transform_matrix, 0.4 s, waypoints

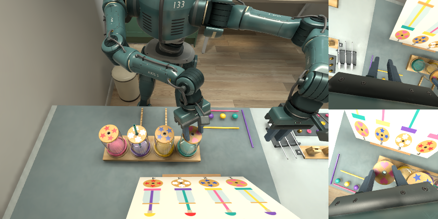R 509 211 193, 26 25 -93, 69 -72 0, 48. L 480 459 236, 17 4 -98, 25 -97 0, 24. Base. Camera 770 156 726, -52 -11 -84, -24 97 2
right matrix: 0.672 0.692 0.263 0.509 0.645 -0.722 0.251 0.211 0.364 0.001 -0.932 0.193; gripper: 0.048
left matrix: 0.951 0.255 0.174 0.480 0.251 -0.967 0.045 0.459 0.180 0.001 -0.984 0.236; gripper: 0.024
base: 0.000 0.000 0.000

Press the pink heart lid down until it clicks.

right matrix: 0.680 0.691 0.247 0.511 0.648 -0.723 0.239 0.211 0.343 -0.003 -0.939 0.190
left matrix: 0.952 0.255 0.171 0.482 0.251 -0.967 0.043 0.461 0.176 0.002 -0.984 0.234
